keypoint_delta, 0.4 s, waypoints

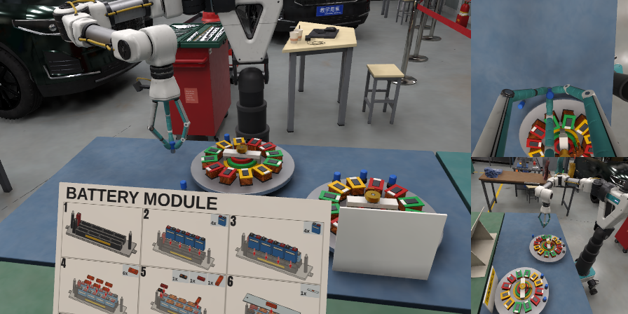R -205 482 934, -1 100 -1, 74 1 67, 11, tips 0 -10 198, 10 6 199, -11 7 199. Base. Camera 573, -2 49 87, 100 4 0

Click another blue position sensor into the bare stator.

R644496573511501489493500512t500518493i475485488m525485488 B500500500
